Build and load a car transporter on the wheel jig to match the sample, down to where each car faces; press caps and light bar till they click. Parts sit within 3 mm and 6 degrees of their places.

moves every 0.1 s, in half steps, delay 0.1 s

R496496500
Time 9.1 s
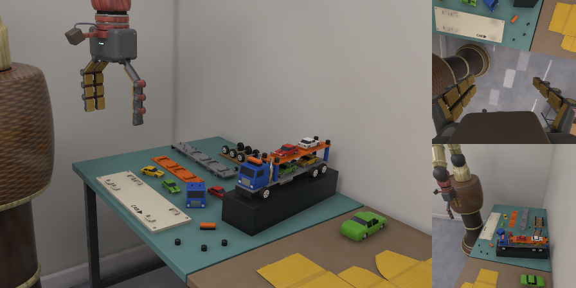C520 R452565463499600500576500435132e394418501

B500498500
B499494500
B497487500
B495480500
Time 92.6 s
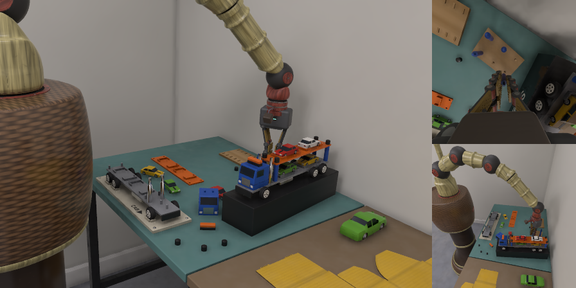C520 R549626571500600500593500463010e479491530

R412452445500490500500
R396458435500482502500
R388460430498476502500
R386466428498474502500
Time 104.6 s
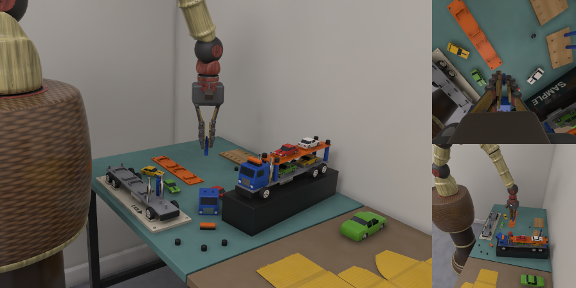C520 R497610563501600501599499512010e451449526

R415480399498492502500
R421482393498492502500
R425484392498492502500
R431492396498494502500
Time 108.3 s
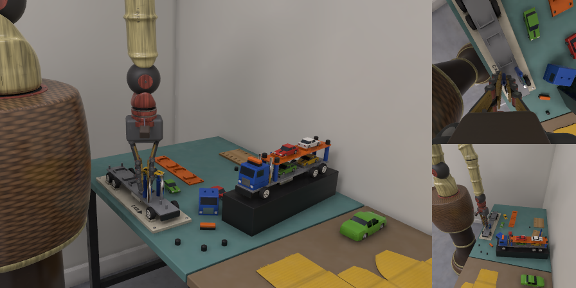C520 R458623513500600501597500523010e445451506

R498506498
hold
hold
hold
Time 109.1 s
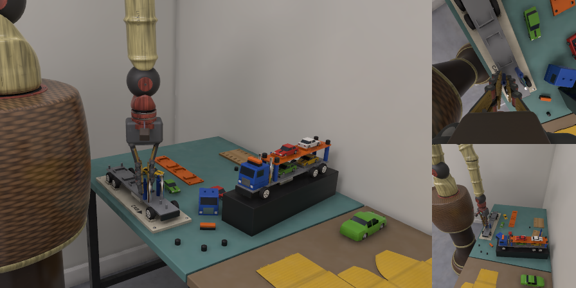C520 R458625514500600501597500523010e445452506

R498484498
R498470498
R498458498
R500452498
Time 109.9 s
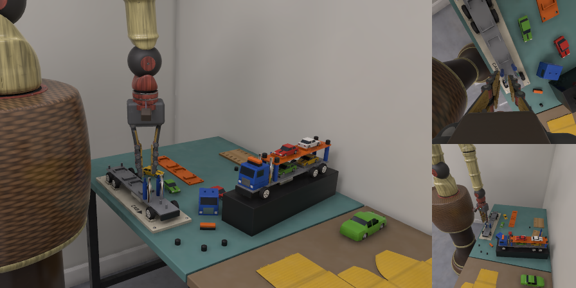C520 R460611514501600501597499523020e442439504

R610484515500514502500
R625500518500516500500
R621518518498516500500
R608530517498516500500
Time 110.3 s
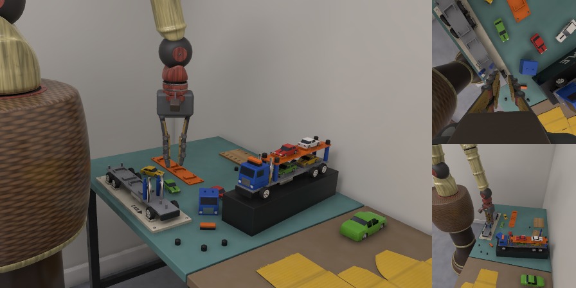C520 R481607517500600501599500514020e449439502

R582540513500512498500
R556546508
R526542503500504498500
R508532500500502498500
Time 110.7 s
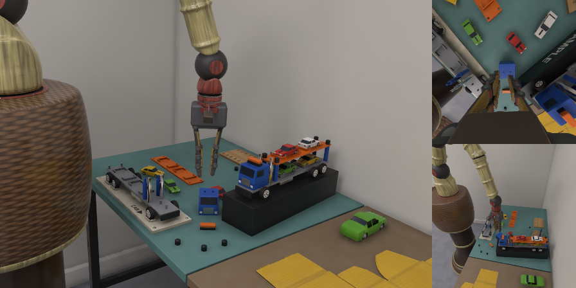C520 R500615520499600500600501506020e461450504

R498516500
hold
hold
R498496500
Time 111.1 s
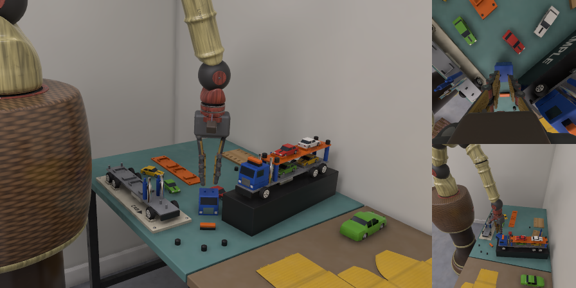C520 R501620520499600500600501505020e463454505

hold
hold
hold
hold
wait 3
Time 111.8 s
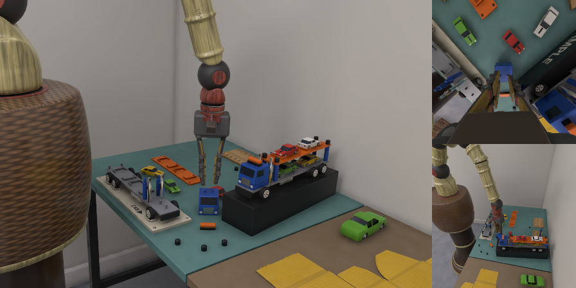C520 R501620520500600500600500505020e463454505

hold
R498500500500500500540
R498502500500500500540
R498504500500502500540
R498502498500502498540
R496504498500500498540
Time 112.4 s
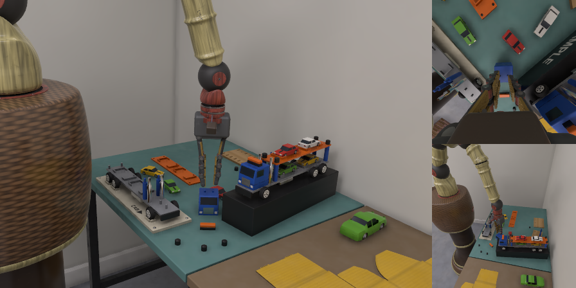C520 R501621520499600500600501505021e464455505

R496504500500500500540
R496504500500500500535
R498502500
R498504498
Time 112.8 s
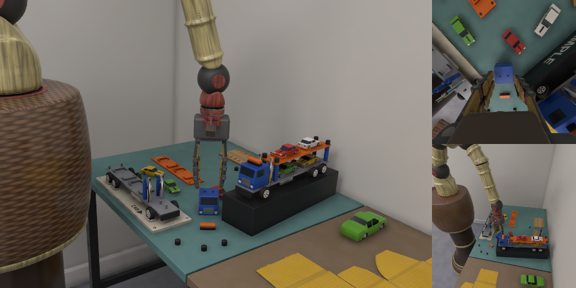C520 R501622520500600500600500504055e464456505

R498504500500502500500
R498510500
R498516500
R498528500
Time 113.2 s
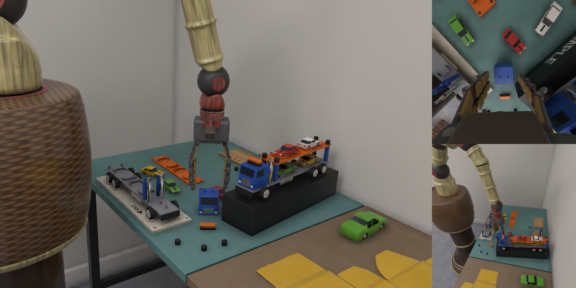C520 R501624520500600500600500503072e465457506

R498534500
R496532500
R498520500
R496508500
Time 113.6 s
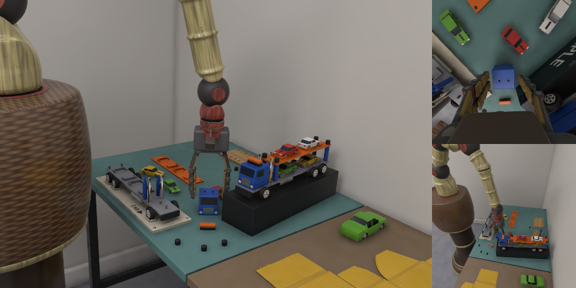C520 R501631520500600500600500503072e468463507

hold
hold
hold
R498498498500500500472
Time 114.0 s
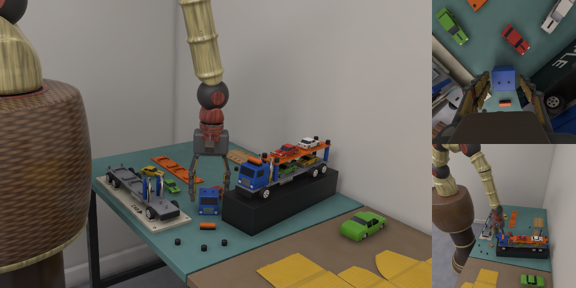C520 R501633520500600500600500503072e468464507

hold
hold
hold
hold
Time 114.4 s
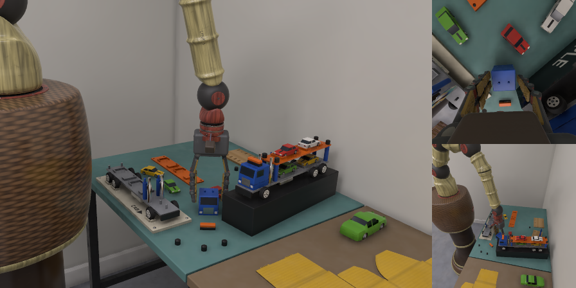C520 R501633520500600500600500503063e468465507

hold
hold
hold
R498494500
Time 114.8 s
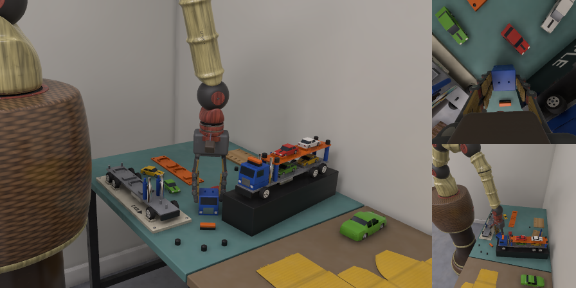C520 R501633520500600500600500503053e468465507

R498482500
R498466500500498498500
R496442500500494498500
R494422496500488500500
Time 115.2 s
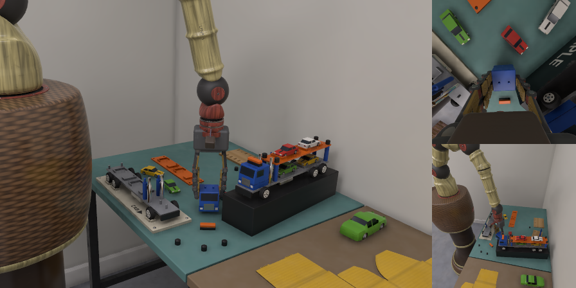C520 R501630520500600500600500503053e467462507

R492408488500480502500
R489410476500472502500
R481430459500468500500
R472458445500466500500
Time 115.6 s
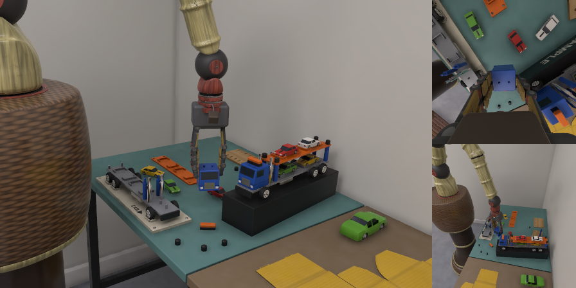C520 R499611517501600501598499520053e460448502

R454488435498466500500
R440508434498464500500
R419516455498462500500
R405518481500464500500
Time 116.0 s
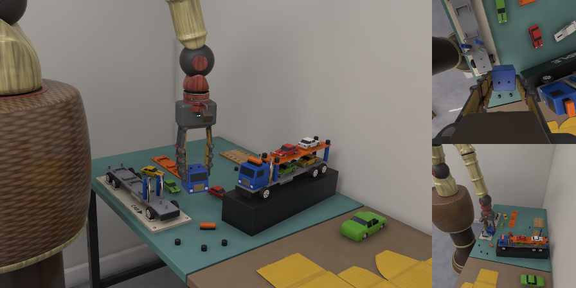C520 R490610504501600501590499544053e455442495

R410520499498472500500
R428524506500482500500
R456526505500492502500
R478526501
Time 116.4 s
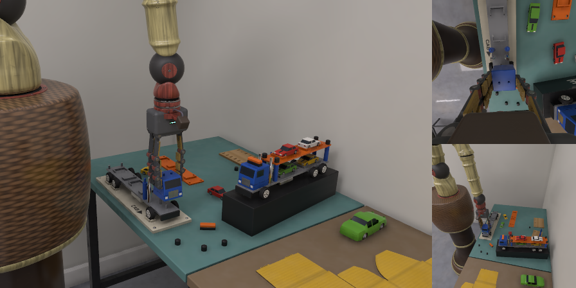C520 R473615504501600501580499559053e452443496

R490516500
hold
hold
hold
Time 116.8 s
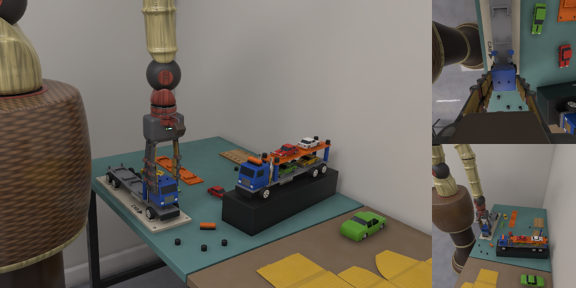C520 R472618504500600500580500559053e453446497

hold
hold
hold
hold
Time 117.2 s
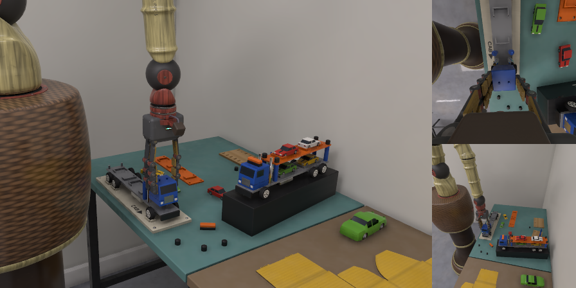C520 R471618504500600500580500559053e453446497

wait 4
R498498500
R498502500
R498506500
R498508500
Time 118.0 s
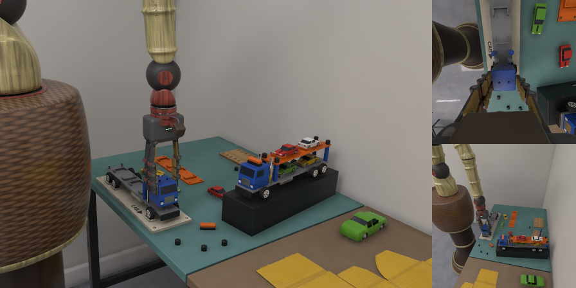C520 R472619504500600500580500559053e453446497

R496508500
R496508498
R496508498
R498508498
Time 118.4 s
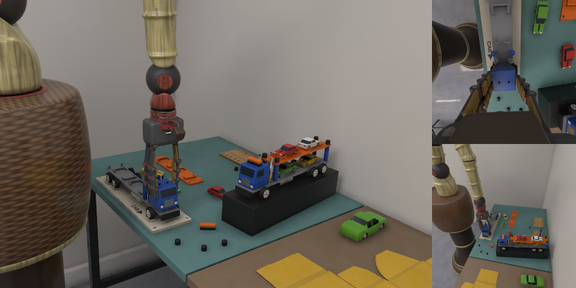C520 R471621504500600500580500560053e455448498

R498508498
hold
R496500498
hold
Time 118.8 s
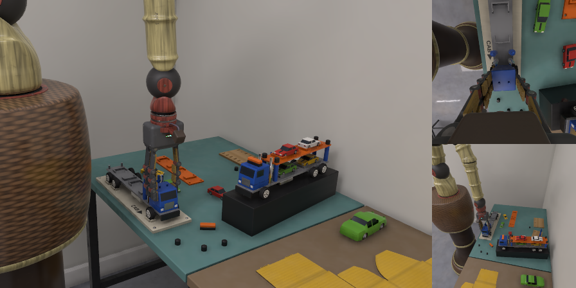C520 R472623504500600500580500559053e455450498

hold
R498498500500498500510
hold
hold
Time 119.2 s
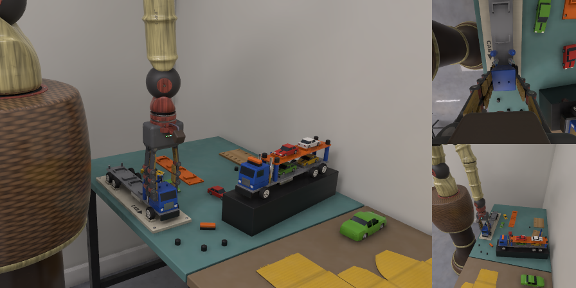C520 R471623504500600500580500560053e455450498

hold
hold
hold
hold
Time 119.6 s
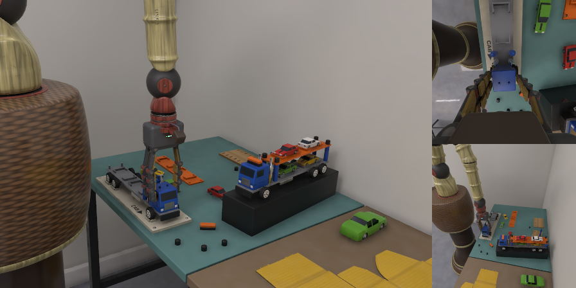C520 R472623504500600500580500560063e455450498

R496486498
R496472500
R498458500
R500452498500502500500
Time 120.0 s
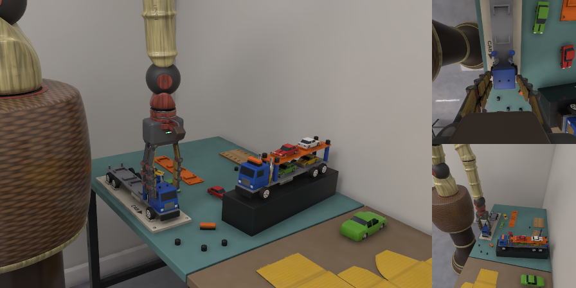C520 R471619504500600500580500560063e454448497

R516446495500512498500
R530446489500524500500
R546458485500544500500
R553474484500560502500
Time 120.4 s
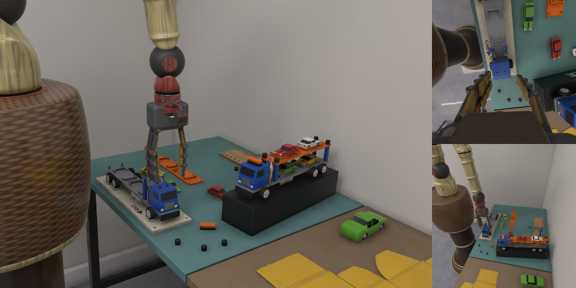C520 R475610503501600501585499553063e450440495

R553484484500572502500
R550488486500578500500
R546492485500580500500
R544498487500578500500
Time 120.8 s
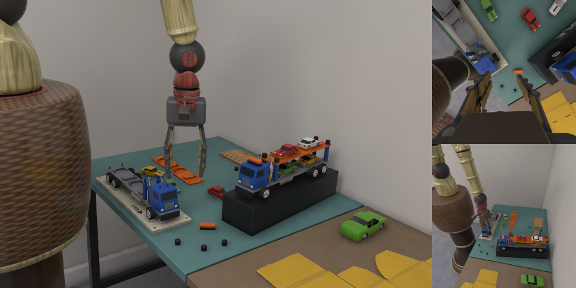C520 R487606499500600500600500500063e452438491

R542506487500578498500
R542514487500580498500
R536524489500580500500
R530532491500578500500
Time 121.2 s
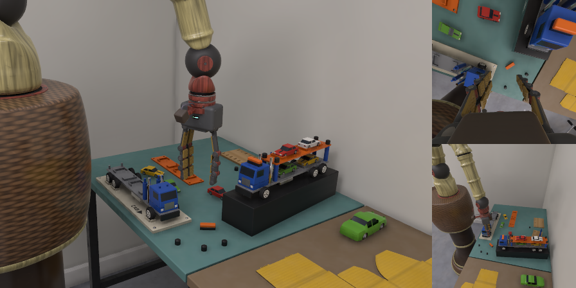C520 R497609497500600501584500445063e457442489

R520540493500578500500
R512544494500578498500
R506544496500572498500
R502544498500566498500
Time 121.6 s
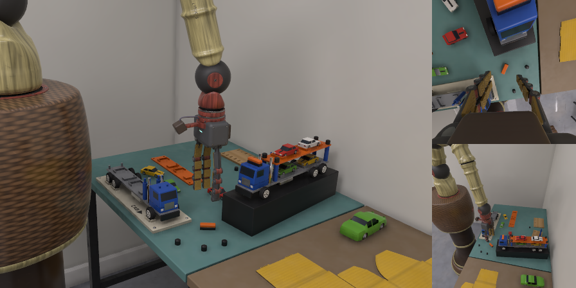C520 R501618495500600500542500409063e464449489

R500548498500554500500
R500550500500542500500
R498542500500524498500
R498530500500510498500
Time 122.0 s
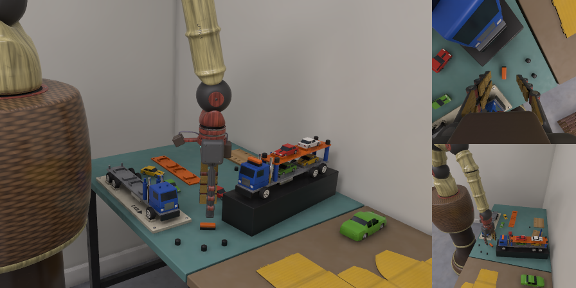C520 R502629495500600500507500400063e470459490

R496514500
hold
hold
hold
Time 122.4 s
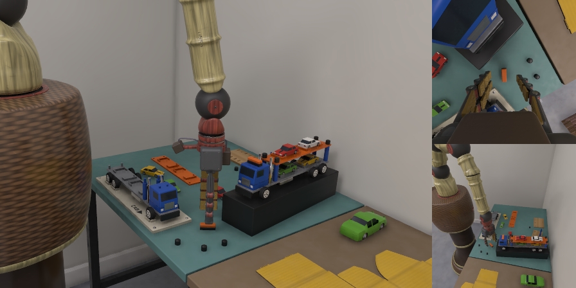C520 R502632495500600500505500400063e471462490

hold
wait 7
R498506500500502500469
R498516498
R498526498502502500500
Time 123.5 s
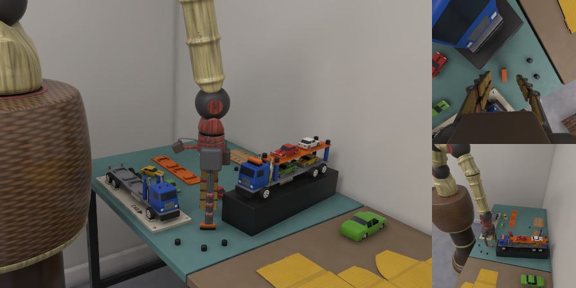C520 R502632495500600500505500400063e472463490

R500530500502502498500
R500528500
R496520500
R498508500
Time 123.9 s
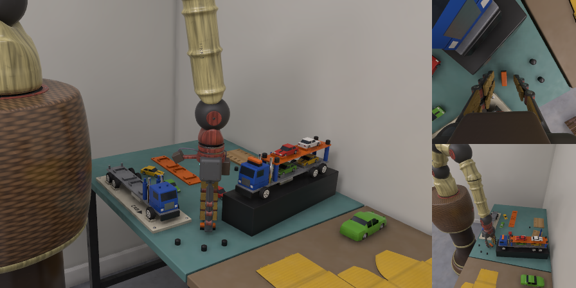C520 R502639495500600501503501400044e474469490

hold
hold
hold
hold
R498496500500500500475
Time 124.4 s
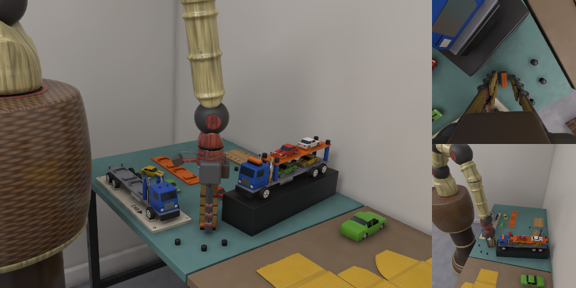C520 R502640495501600501503501400032e475470490

hold
hold
hold
hold
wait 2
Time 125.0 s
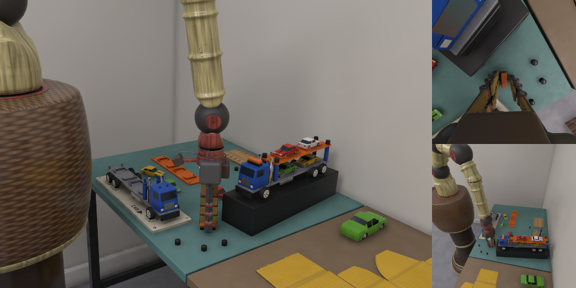C520 R502640495500600501503501400023e475470490

hold
hold
hold
R498496498
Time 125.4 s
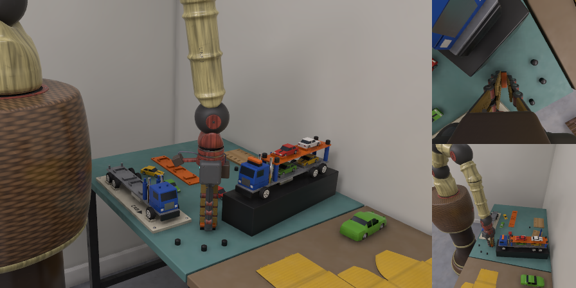C520 R502640495500600501503501400013e475470490

R498484498
R498466500
R496442502500494500500
R492426502500486500500
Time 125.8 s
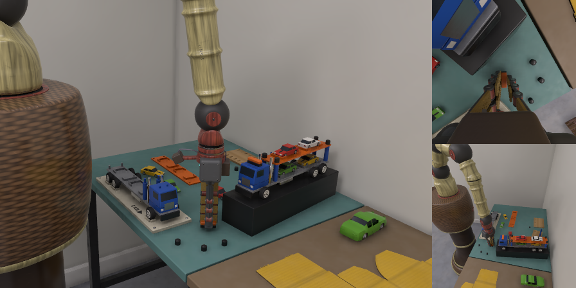C520 R502638495501600501503501400013e474467490

R482410503500472500500
R468404507500460502500
R450414514498456502500
R433434520498456502500
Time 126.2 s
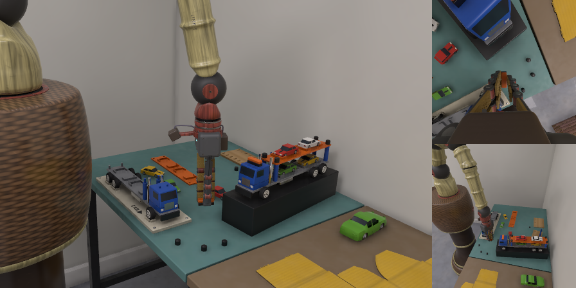C520 R500623496501600501517501402013e465452489

R417456525498456502500
R407472529500456502500
R411488525500466502500
R427498520500478502500
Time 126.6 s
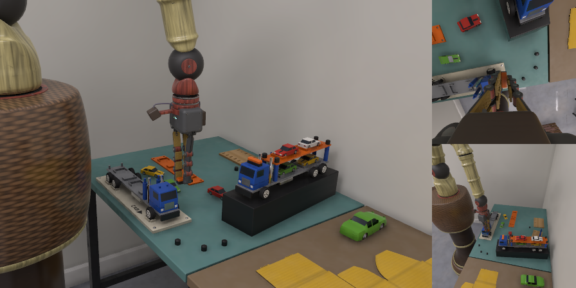C520 R486611500501600500547499412013e454441493

R452510512
R474516507502496502500
R486512502
R494504500
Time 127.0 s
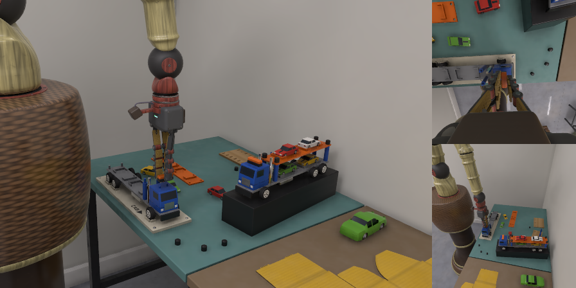C520 R472612504500600500559500419013e451441497

hold
hold
hold
hold
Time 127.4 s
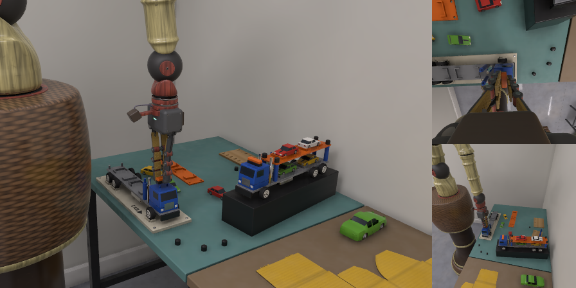C520 R472613504499600500560501420013e451441497

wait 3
R498498498
R498498496
R498502496
R498506498
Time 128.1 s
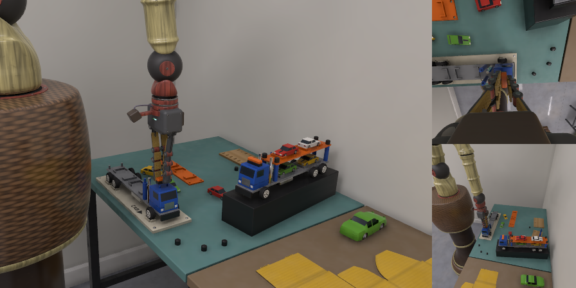C520 R472613504499600500560501420013e451442497

R498508500
R498508500
R498508500
R498508498
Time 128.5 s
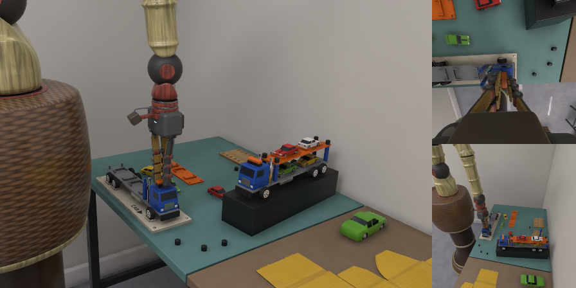C520 R472615504499600500559501420013e453443497

R498506498
hold
hold
R496504498500498500500
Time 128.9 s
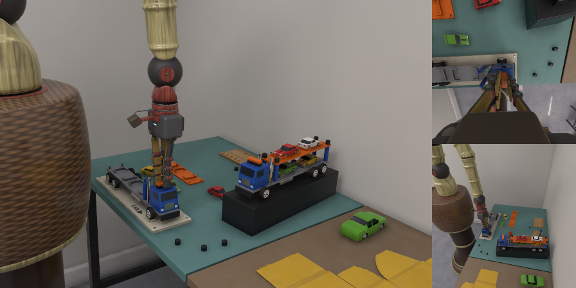C520 R472616504499600500559501420013e453444497

R496506498
R496508498
R496510498
R496512498
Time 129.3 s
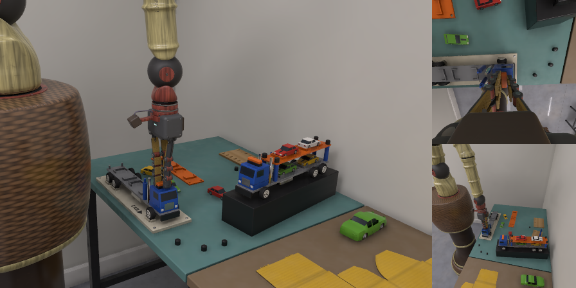C520 R472616504500600500560501420013e453445497

R498510498
hold
hold
R498504498500500500515
R498500498
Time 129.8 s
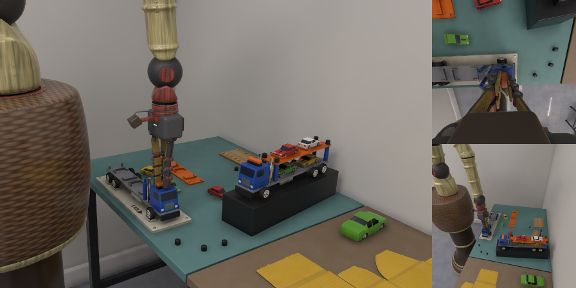C520 R472617504499600500560501420013e454445497

R496498498
R496496498
R496484498
R500472502
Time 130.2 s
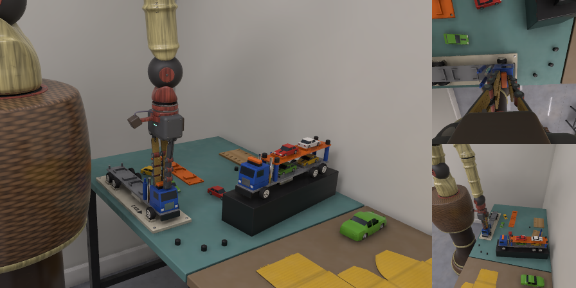C520 R472617504499600500560501420021e453445497

R512464514
R529466531500498500500
R552472554500494500500
R570482572500490500500
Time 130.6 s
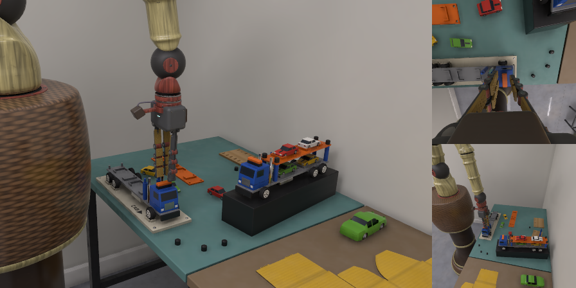C520 R475611507500600501560501420028e451440498

R583492585500484500500
R589498591500478500500
R589500593500472498500
R589502593502470498500
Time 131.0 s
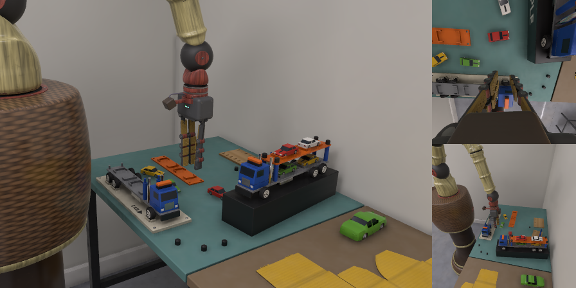C520 R492609523499600500569500427028e455443506

R589502591502470498500
R589502591502470498500
R591502593502468498500
R591504593502468498500
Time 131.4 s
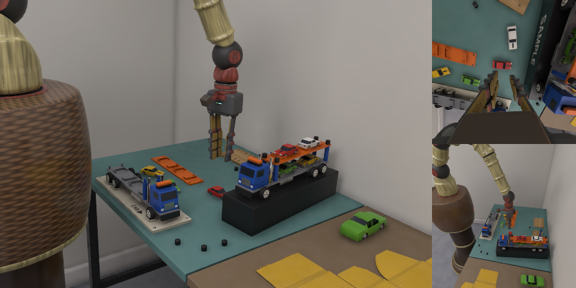C520 R509610540499600499581500442028e462452516

R589504593502468498500
R589504593502470498500
R589504593502470498500
R589506591502472498500
